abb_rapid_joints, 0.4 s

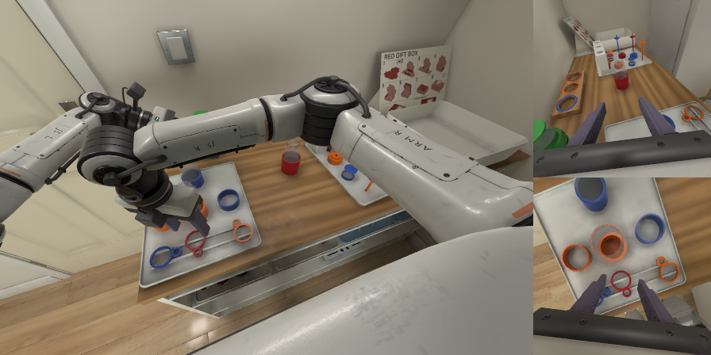R joints 90 -3 -92 88 -95 91 121, 392 82 931, 9 -5 -99, -49 -87 1, 68. L joints 77 17 -71 47 -52 75 -78, 586 -29 1013, -13 -85 -50, -99 15 0, 70. Torso joints 375. Base. Head -20 49. Camera 143 -27 1342, 62 -23 -75, -34 -94 0
T_ROB_R: MoveAbsJ [89.9,-3.2,-91.8,88.5,-95.0,91.5,121.0], vmax, fine, tool0;
T_ROB_R: g_MoveTo 67.5;
T_ROB_L: MoveAbsJ [77.0,16.8,-70.7,46.6,-51.6,75.5,-78.4], vmax, fine, tool0;
T_ROB_L: g_MoveTo 70.3;
Set_torso [375.3];
Set_base [0.0,0.0,0.0];
Set_head [-20.1,48.7];

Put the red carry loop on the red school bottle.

T_ROB_R: MoveAbsJ [87.5,-3.7,-94.1,87.5,-97.3,89.2,120.9], vmax, fine, tool0;
T_ROB_L: MoveAbsJ [77.0,16.8,-70.7,46.6,-51.6,75.4,-78.3], vmax, fine, tool0;
T_ROB_L: g_MoveTo 70.8;
Set_base [0.0,0.1,0.0];
